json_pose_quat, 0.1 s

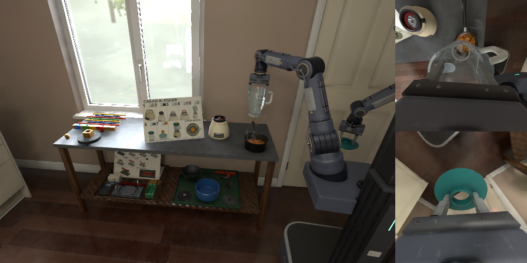R 342 -34 149, 23 -12 -97, 46 89 0, 55. L 414 498 367, 0 0 -100, -9 -100 0, 80. Base. Camera -910 613 811, 86 16 -48, 19 -98 0
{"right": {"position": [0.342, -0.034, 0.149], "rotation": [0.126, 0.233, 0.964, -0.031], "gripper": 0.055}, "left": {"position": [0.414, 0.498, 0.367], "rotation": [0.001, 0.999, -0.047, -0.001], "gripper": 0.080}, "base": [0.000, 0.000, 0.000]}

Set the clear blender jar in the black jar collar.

{"right": {"gripper": 0.045}, "left": {"position": [0.414, 0.497, 0.368], "rotation": [0.002, 0.999, -0.047, -0.001], "gripper": 0.084}, "base": [0.003, 0.000, 0.003]}
